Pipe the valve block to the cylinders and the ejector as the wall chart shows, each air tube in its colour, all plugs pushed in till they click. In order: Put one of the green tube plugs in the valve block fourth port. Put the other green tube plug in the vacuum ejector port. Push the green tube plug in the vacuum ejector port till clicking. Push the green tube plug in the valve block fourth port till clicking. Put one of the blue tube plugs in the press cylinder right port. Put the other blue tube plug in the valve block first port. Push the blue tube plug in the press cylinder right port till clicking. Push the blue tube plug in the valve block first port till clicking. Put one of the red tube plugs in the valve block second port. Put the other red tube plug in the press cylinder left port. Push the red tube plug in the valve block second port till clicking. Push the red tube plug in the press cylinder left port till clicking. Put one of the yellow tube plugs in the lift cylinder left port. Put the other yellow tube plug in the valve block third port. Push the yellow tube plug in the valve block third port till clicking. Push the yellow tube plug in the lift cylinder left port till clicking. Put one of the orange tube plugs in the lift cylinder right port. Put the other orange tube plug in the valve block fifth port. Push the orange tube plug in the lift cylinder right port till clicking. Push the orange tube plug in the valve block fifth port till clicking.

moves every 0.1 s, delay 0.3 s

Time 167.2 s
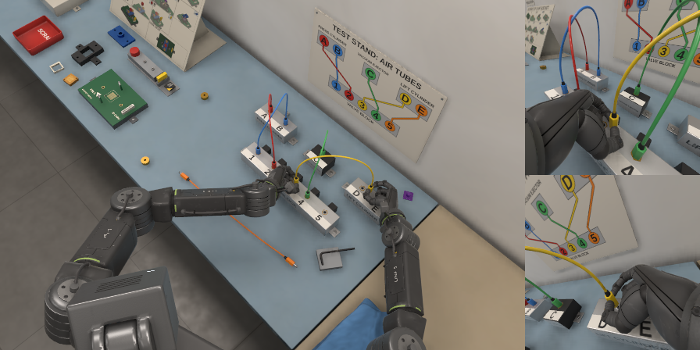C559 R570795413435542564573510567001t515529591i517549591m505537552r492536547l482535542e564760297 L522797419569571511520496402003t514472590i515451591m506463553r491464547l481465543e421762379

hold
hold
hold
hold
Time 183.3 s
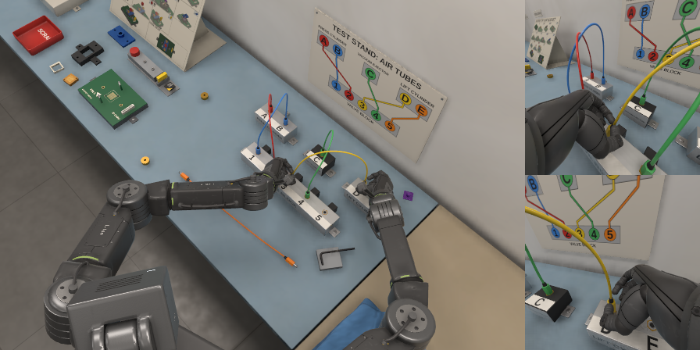C559 R567793417454573550573500568010t514524591i514556592m505537562r491534556l482533550e566743306 L519792423566573515522500403000t515471590i516455591m506463561r492466555l482467549e420758381

Lr500500498
Lm500500497r500500498l500500498
hold
hold
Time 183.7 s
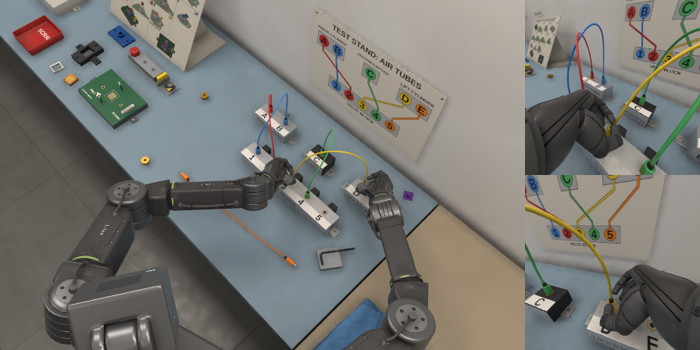C559 R567793417454573550573500568010t514524591i514556592m505537562r491534556l482533550e566743306 L519792423566573515522500403000t515470591i516455592m506463557r492466552l483467547e420758381

L502499500m500499499r500499499l500499499
L505499501
L507499501
L507499501
L505499501r500499499l500499499
hold
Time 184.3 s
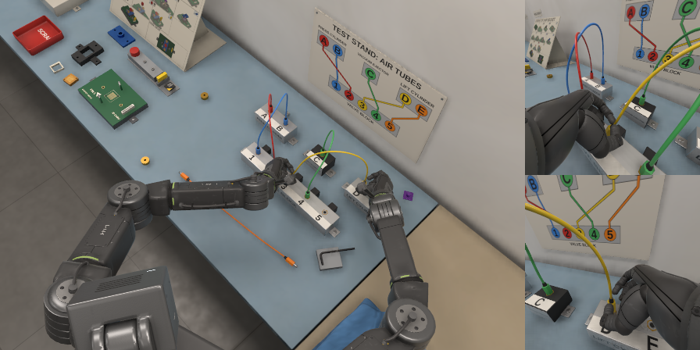C559 R567793417454573550573500568010t514524591i514556592m505537562r491534556l482533550e566743306 L519792423566573515522500403000t515470591i516455592m506463554r492466549l482466545e421758381

hold
hold
hold
L497498498501500492500
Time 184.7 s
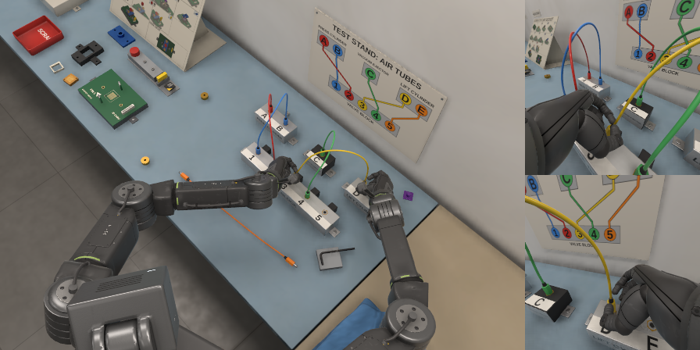C559 R567793417454573550573500568010t514524591i514556592m505537562r491534556l482533550e566743306 L522792424566573515523500403000t515470591i516455592m506462554r492465549l482465544e423758381

L494497498503500485500
L491497498504500479500
L490498498504500477500
L490499498504500476500
L491500497504500477500e481522488
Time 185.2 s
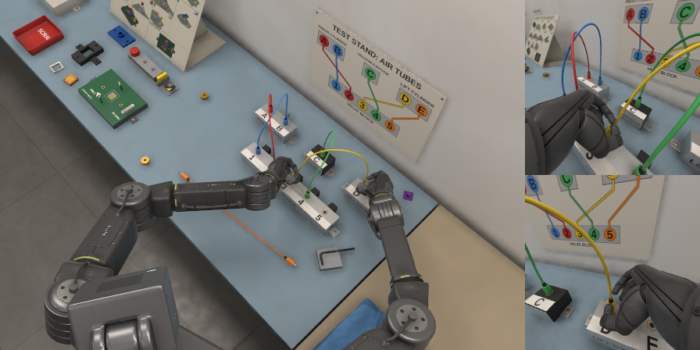C559 R567793417454573550573500568010t514524591i514556592m505537562r491534556l482533550e566743306 L521792423571569516523500403000t515470591i516455592m506462554r492465548l482465544e421760380

L493501497503500483500
hold
L498500499
hold
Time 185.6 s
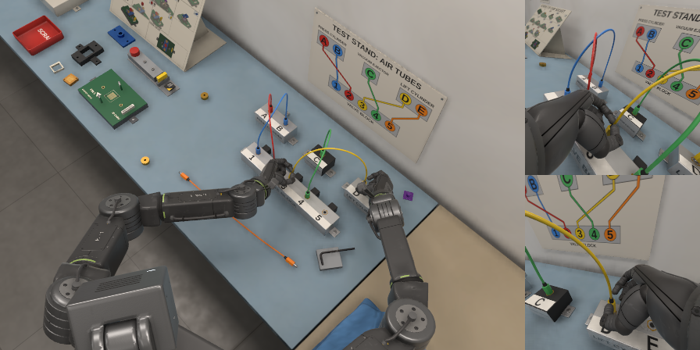C559 R567793417454573550573500568010t514524591i514556592m505537562r491534556l482533550e566743306 L519791423586547519522498403000t515470591i516455592m506462554r492465548l482465544e413767377

hold
hold
L500500499
L500501499
